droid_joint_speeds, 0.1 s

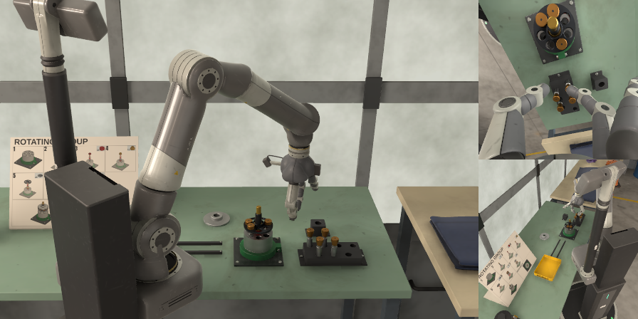R joints 7 16 2 110 -18 64 -50, 541 -39 174, -1 0 -100, 88 48 -1, 32, tips 0 -29 176, 30 125 157, 0 26 178, -30 125 157. Torso joints 760. Camera -634 -1078 1088, 61 66 -44, 74 -67 1

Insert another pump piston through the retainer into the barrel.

[0.24, 0.48, -0.11, -0.48, 0.06, 0.07, -0.21, 0.79, 0.000, 0.000, 0.000, 0.000, 0.000, 0.000, 0.000, 0.000, 0.000, 0.000, 0.000, 0.000, 0.000]
